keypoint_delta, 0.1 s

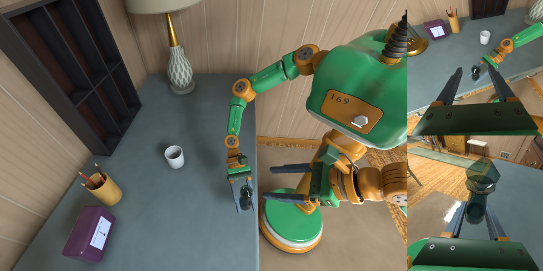R 83 632 246, 14 48 -87, -99 -1 -16, 41. L 130 433 230, -69 62 39, 43 -8 90, 62. Camera 1490, -7 73 68, 100 10 0

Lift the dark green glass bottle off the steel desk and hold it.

R492503487483500495502500502 L461519506512530480516521478
